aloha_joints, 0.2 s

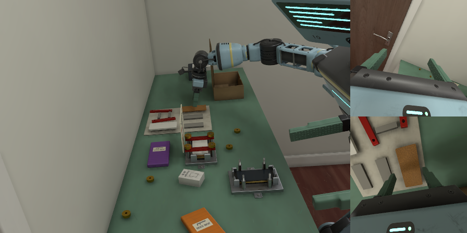R joints 121 61 -98 55 -85 73 -6, 605 -590 878, 22 0 -98, -1 -100 0, 70. L joints 47 62 47 127 -108 83 31, 430 491 1230, 98 -5 -18, 0 -96 27, 110. Torso joints 371. Base. Camera 570 881 1506, 8 -90 -43, -99 -4 -11
[0.820, 1.091, 0.828, 2.225, -1.879, 1.452, 0.534, 1.00, 2.120, 1.064, -1.704, 0.966, -1.477, 1.275, -0.101, 0.64, 0.371, 0.000, 0.000, 0.000]

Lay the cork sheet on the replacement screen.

[0.820, 1.090, 0.828, 2.225, -1.879, 1.452, 0.534, 1.00, 2.086, 1.036, -1.702, 0.910, -1.467, 1.256, -0.130, 0.64, 0.371, 0.000, 0.000, 0.000]
